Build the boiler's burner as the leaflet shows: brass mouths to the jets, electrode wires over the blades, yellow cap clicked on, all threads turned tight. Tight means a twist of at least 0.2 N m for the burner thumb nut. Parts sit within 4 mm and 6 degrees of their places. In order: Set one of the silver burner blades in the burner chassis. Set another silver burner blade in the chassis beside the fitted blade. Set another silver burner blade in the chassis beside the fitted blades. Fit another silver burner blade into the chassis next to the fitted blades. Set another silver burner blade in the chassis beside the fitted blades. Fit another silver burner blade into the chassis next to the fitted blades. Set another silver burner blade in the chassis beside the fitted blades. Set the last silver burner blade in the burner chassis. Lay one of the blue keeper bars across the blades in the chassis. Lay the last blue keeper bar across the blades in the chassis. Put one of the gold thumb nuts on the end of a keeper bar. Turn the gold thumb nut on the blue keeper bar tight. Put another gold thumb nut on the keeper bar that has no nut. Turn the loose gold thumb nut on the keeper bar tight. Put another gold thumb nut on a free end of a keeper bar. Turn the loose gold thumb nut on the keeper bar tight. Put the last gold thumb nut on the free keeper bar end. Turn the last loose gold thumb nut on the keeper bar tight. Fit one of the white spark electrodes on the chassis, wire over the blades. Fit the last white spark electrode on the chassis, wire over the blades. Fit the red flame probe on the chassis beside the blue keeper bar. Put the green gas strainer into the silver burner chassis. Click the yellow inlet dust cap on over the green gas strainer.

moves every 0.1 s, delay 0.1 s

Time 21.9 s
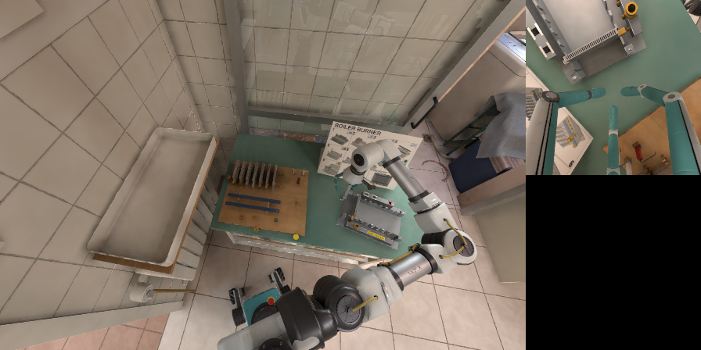C560 R592716350503600498403503478028t500479699i518510699m482510699e637656278

R455498518500450502500
R456499518500450502500
R456499517500449502500e481489533
R457499517500449501500
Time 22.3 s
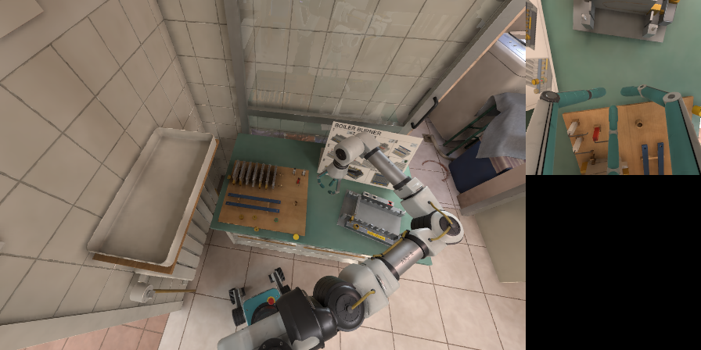C560 R576716357502600498431500427028t500479699i518510699m482510699e631652290

R457498518500449501500
R457498517500449501500
R457498517500449502500
R456499517500449502500
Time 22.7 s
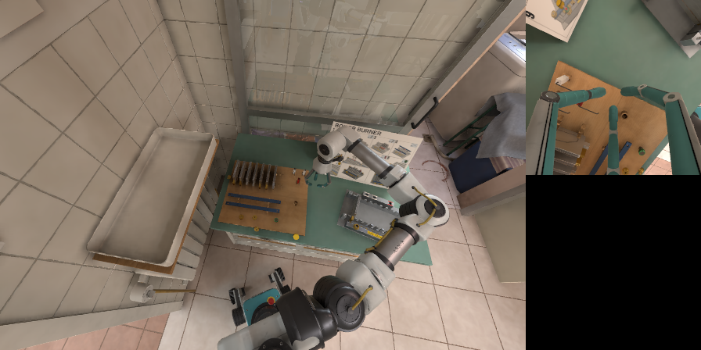C560 R562716364502600499486499401028t500479699i518510699m482510699e623648301

R456499518500449501500e471493529
R455498518500449501500e467491530
R454498519500450501500
R453499519500452501500
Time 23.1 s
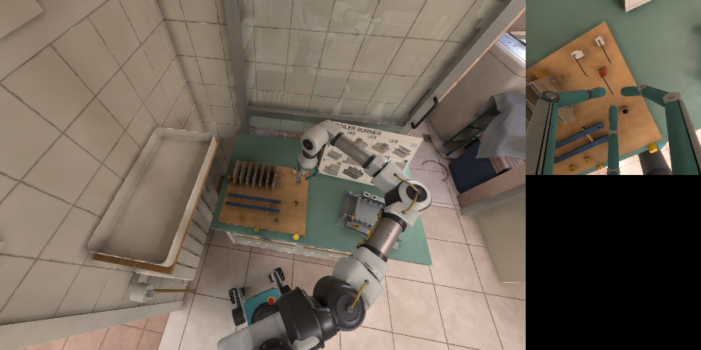C560 R546716370501600499545498411028t500479699i518510699m482510699e612646312

R451500520501453501500
R450501520501456501500
R449503520501459501500
R456508517501466501500
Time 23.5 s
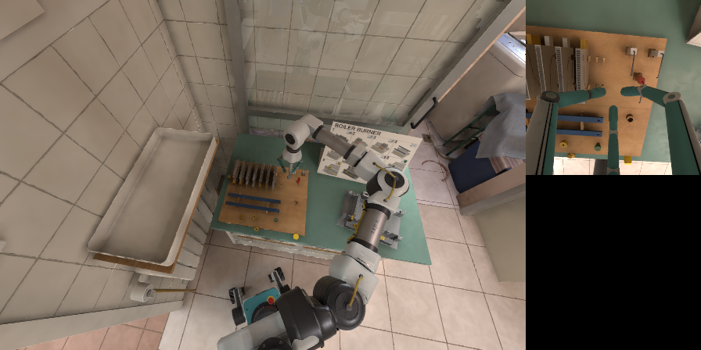C560 R530717378501600499586499449028t500479699i518510699m482510699e599645323

R467514512501474501500
R481514507501483501500
hold
R497503500
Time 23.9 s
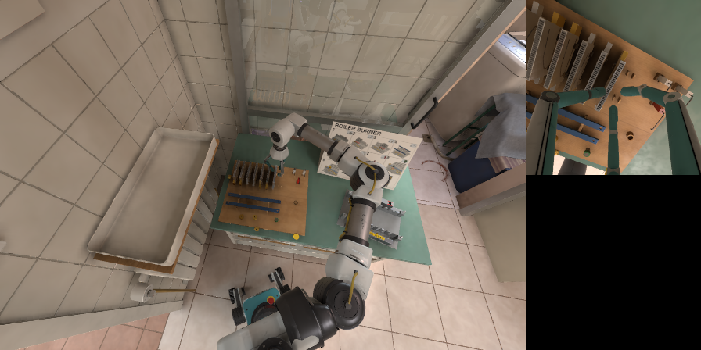C560 R518721383500600500598500481028t500479699i518510699m482510699e588646328

hold
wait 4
R500498498
hold
hold
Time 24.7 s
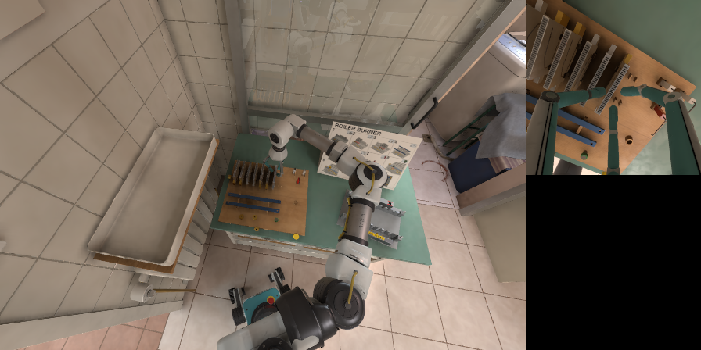C560 R517722384500600500599500484028t500479699i518510699m482510699e588647329

hold
R500504499
R499509499
R500514499
